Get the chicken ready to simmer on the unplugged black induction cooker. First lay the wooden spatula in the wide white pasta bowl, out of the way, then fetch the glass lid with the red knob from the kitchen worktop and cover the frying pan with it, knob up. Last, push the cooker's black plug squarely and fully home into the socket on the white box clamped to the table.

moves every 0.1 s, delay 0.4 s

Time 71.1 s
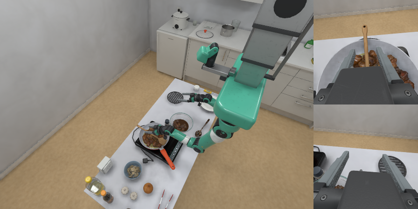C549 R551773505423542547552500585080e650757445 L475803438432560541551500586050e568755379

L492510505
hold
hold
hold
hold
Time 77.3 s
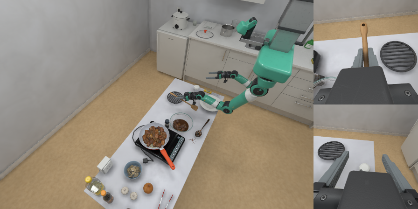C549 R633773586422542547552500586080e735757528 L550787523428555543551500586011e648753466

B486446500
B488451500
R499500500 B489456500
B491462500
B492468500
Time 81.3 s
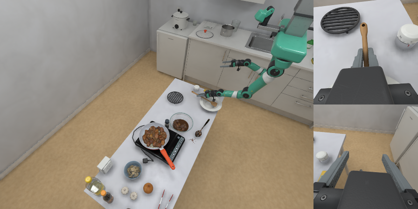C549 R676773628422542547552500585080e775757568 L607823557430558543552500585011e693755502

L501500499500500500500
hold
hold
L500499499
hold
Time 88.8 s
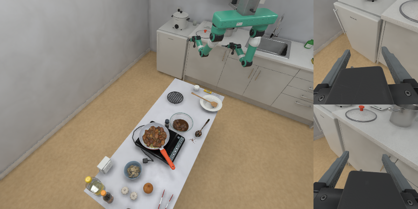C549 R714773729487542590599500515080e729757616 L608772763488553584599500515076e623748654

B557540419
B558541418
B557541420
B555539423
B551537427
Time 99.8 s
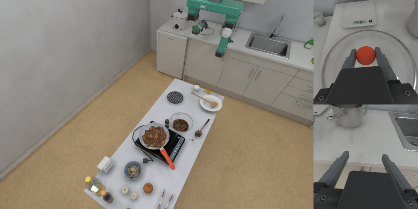C549 R735773757547542577585500448080e675757659 L681776857543557570585500448044e622742762

B478498528
B471498538
B465497546
B459496554
B453495561
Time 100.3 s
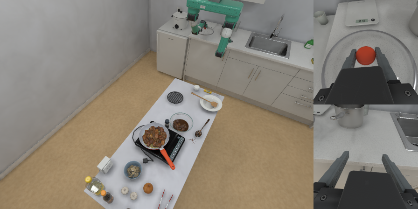C549 R732773758545542579587500450080e674757656 L674775855540557571587500451044e617742757

B447494568
B443494574
B440493578
L500499500 B438493581
B436492583
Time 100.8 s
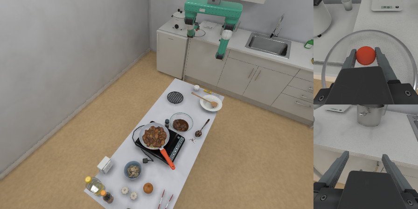C549 R710773755529542586595500467080e673757643 L635776840526557578595500468044e596742731

B436492585
B436491585
B436492583
B438493581
B441493577
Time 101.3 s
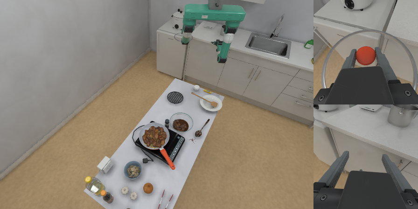C549 R679773742504542591600500496080e675757624 L582776802503557582600500497044e576742686

B444493573
B448494567
B454495561
B460496553
B466497545
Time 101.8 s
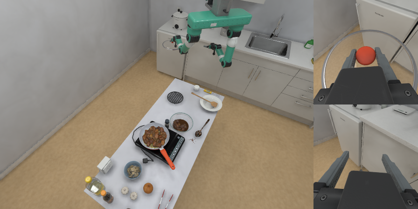C549 R653773721477542588597500525080e683757608 L543776750479557579597500526044e571742638

B472498536
B479499527
B487500518
B494500509
B497503506
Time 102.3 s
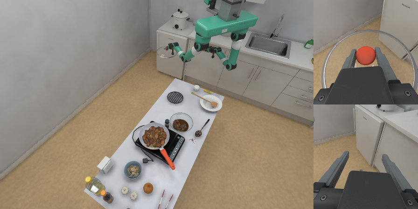C549 R639773703460542581590500544080e691757599 L526776710464557573590500544044e575742608

B495508511
B491514521
B486520532
B481527542
B477532550
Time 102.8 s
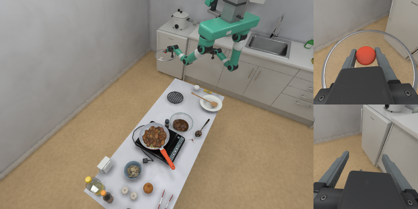C549 R636773699456542579587500549080e691757597 L522776700460557572587500549044e575742601

B474537557
B471541564
B468544571
B465547576
B463550579
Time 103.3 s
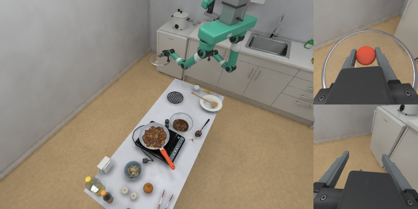C549 R613773682445542572580500560080e682757588 L500776667450557565579500561044e566742574

B461552582
B460552584
B460552585
B461552584
B462552582
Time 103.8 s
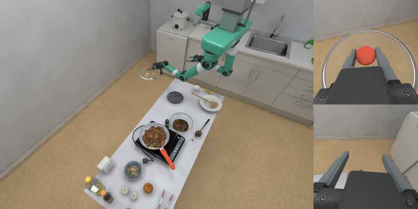C549 R578773643428542555561500579080e668757570 L473776599435557550561500580044e561742525

B463550579
B465547575
B468543570
B471540563
B475536556
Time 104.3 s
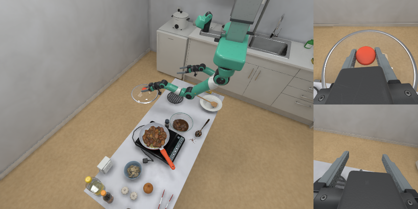C549 R552773589415542531535500594080e660757547 L465776516423557528534500594044e571742472

B479531549
B482525540
B486520531
B491514521
B496508512
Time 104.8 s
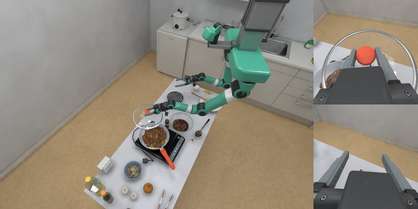C549 R544773544410542510512500599080e659757530 L477776452419557509511500599044e589742437

hold
hold
hold
hold
hold
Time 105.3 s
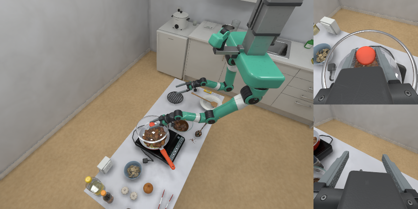C549 R543773527409542503503500600080e659757524 L484776430418557502502500600044e596742426

L503508498
L506519496
L510531495
L511536494
L509535495
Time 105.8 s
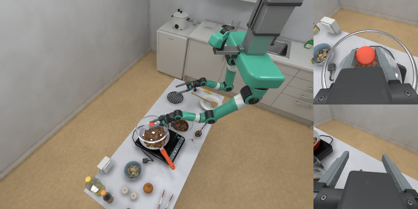C549 R543773527409542503503500600080e659757524 L484776430418557502502500600044e596742427

L506531497
L503525499
L500520500
L500513500
hold
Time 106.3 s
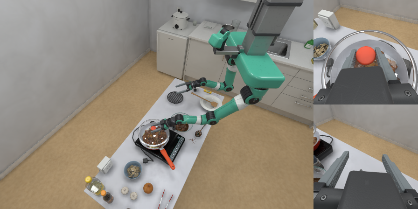C549 R543773527409542503503500600080e659757524 L488789428418557502502500600044e599745425

hold
hold
hold
hold
hold
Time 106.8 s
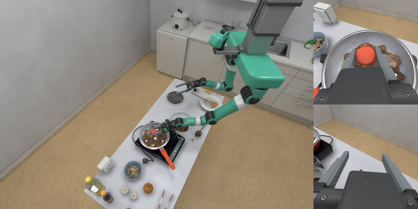C549 R543773527409542503503500600080e659757524 L488797428418557502502500600044e597744425

L499498500
hold
hold
L499500500
L499502500
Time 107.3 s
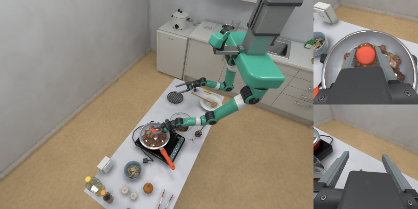C549 R543773527409542503503500600080e659757524 L488797428418557502502500600044e597744425

L499503500
L500504500
L500504500
L500505500
L499505500
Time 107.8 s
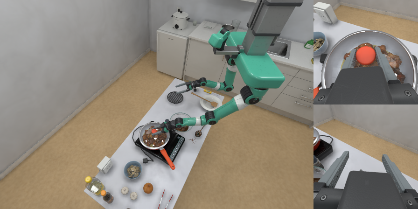C549 R543773527409542503503500600080e659757524 L488797428418557502502500600044e597743426

L500499500500500500500
hold
hold
hold
hold
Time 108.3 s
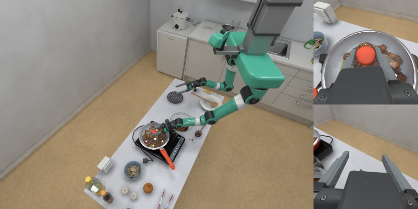C549 R543773527409542503503500600080e659757524 L487798428418557502502500600044e596743426

hold
L500499500500500500515
L499500501
hold
hold
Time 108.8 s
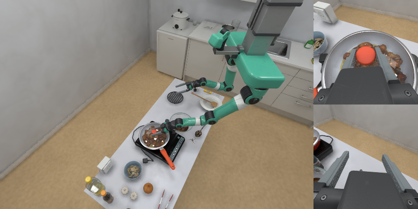C549 R543773527409542503503500600080e659757524 L488798428418557502502500600044e596743426

L501501500
hold
hold
L499495500500500504500
L496485500500500510500
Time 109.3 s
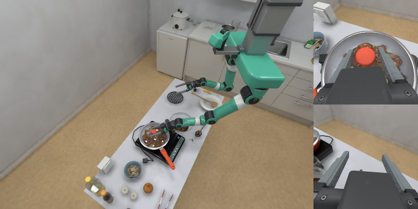C549 R543773527409542503503500600080e659757524 L487798428418557502502500600059e596743426

L496472499499500519500
L497459497498501526500
L503452488492501529500
L509450474484500529500
L515453461476498526500
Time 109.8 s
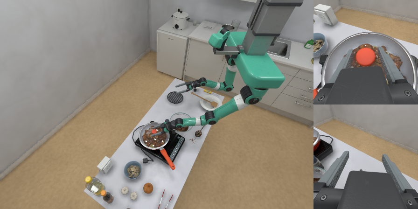C549 R543773527409542503503500600080e659757524 L487795428414551502502500600059e599745426

L521457453472497523500
L525462452469497519500
L528467455467497516500
L530472460466497512500
L531476464465497509500
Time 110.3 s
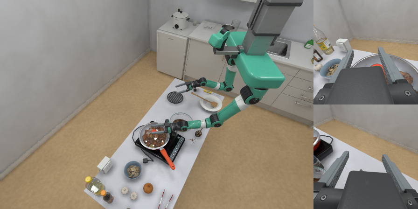C549 R543773527409542502503500600080e659757524 L489776419401514497499521598059e611752423

L532481467464496506500
L532485470464496504500
L533489471464495502500
L533492472465495501500
L534496474465495499500
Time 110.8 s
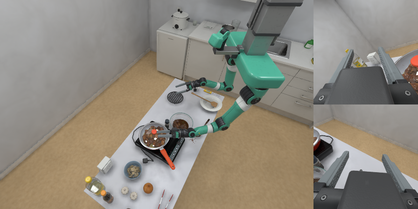C549 R543773527409542502503500600080e659757524 L502763402401490492488564576059e622755420

L535500475465495497500
L537503477465495494500
L538506478465495493500
L540509480466496491500
L541512481467496489500
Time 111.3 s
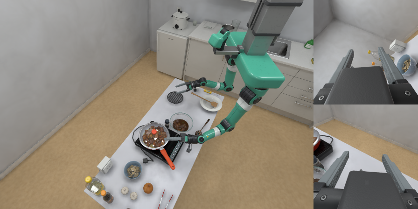C549 R543773527409542502503500600080e659757524 L516759389401484493483593531059e632758420

L543515483467496487500
L544518485468497486500
L545521488469498484500
L545524490470498481500
L546526494471499479500
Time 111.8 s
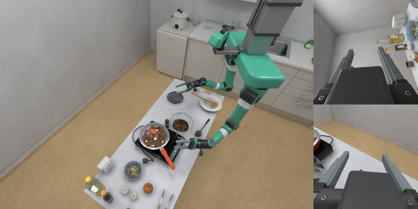C549 R543773527409542502503500600080e659757524 L533763380400494492495598479059e642758424

L546528497472501477500
L548529500474502476500
L550530503476503474500
L553530505478503473500
L556529508479504471500
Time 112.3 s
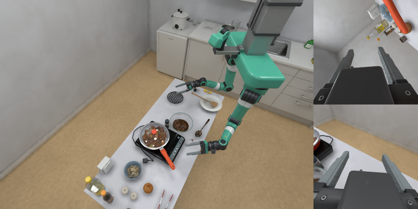C549 R543773527409542503503500600080e659757524 L553773376402516488520575437059e648757434

L559527511482505470500
L562525514484506468500
L563521518487506468500
L561517521490507469500
L552511521494506474500
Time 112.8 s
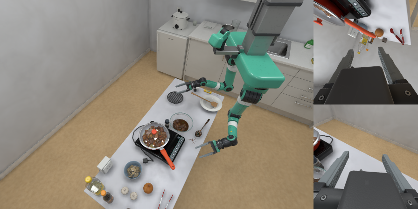C549 R543773527409542503503500600080e659757524 L576785377414548481539536415059e649755447

L540507518497505481500
L524503512499503488500
L512502506
hold
hold
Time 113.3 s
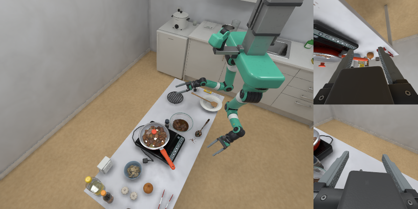C549 R543773527409542503503500600080e659757524 L602793385440576477539503408059e644750459

hold
hold
hold
hold
L500500499
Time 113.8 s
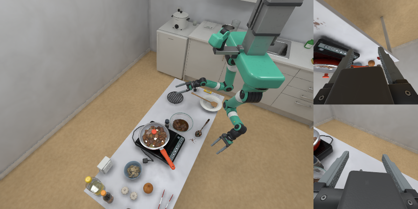C549 R543773527409542503503500600080e659757524 L606794387445581478538500407059e643749460

hold
hold
hold
hold
B505502498
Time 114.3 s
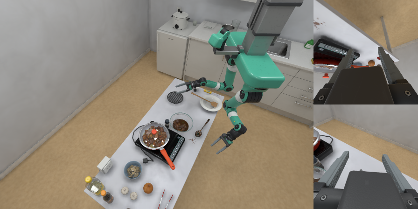C549 R543773527409542503503500600080e659757524 L606794387445581478538500407059e643750460

B513505494
B523509490
B531512487
B539515483
B546518480
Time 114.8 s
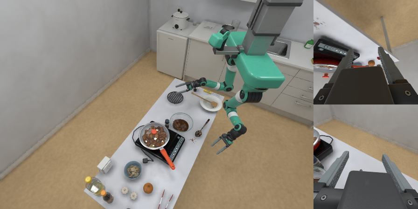C549 R543773527410543503503500600080e657757523 L605794387445581478537500407059e641750459

B553520477
B558522475
B562524473
L500500500 B565525472
B567525471
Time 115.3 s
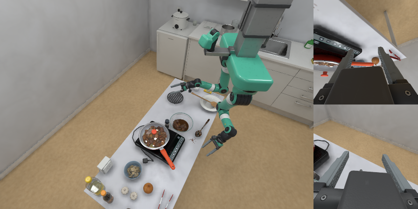C549 R526773527410542508509500600080e639757515 L581794383444581481532500405059e618750452

B568525471
B567525471
B565524472
B562523474
B557522476
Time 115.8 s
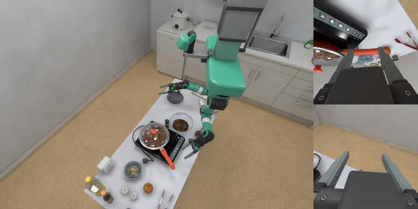C549 R498773527411542517519500598080e608757504 L538794379442581487522500402059e581750444

B551520478
B545517480
B538515483
B530512487
B521508491
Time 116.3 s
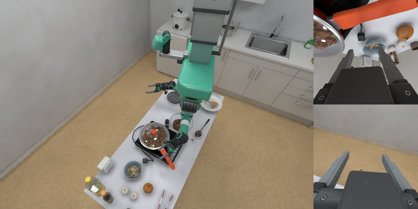C549 R470773531413542525528500596080e579757497 L496794379441581493513500401059e547750440

B512505495
hold
hold
hold
hold
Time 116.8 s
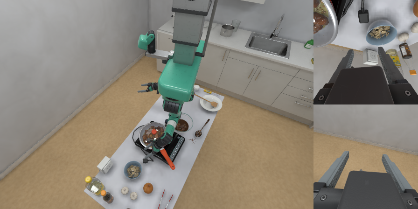C549 R456773534414542530533500594080e566757495 L474794381441581496508500400059e531750439

hold
hold
hold
R500504500e500504500 L500504500e500504500
R500511500e500511500 L500511500e500511500
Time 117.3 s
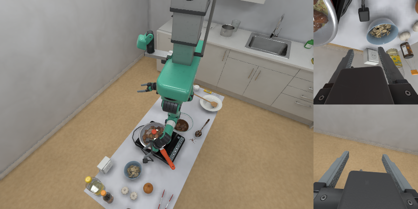C549 R456773533415542530533500594080e566757495 L474794380441581496508500400059e531750439

R500521500e500519500 L500521500e500519500
R500528500e501524500 L500528500e500524500
R500531500e501526500 L500531500e500526501
R500529500e501526500 L500529500e500526501
R500526500e500526500 L500526500e500526500
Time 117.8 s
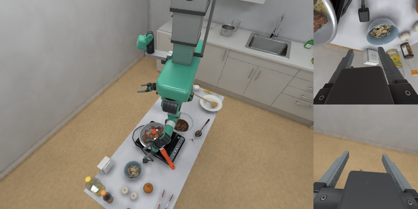C549 R456775533415542530533500594080e566760495 L474796380441581496508500400059e531753439

R500519500e499526500 L500519500e500526500
R500511500
hold
hold
L500501500
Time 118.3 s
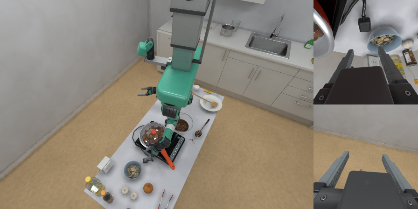C549 R456787533415542530533500594080e566771495 L474809380441581496508500400059e531764439

hold
hold
L500513500500500499494
L501525500500500498500
L501535500500500497500
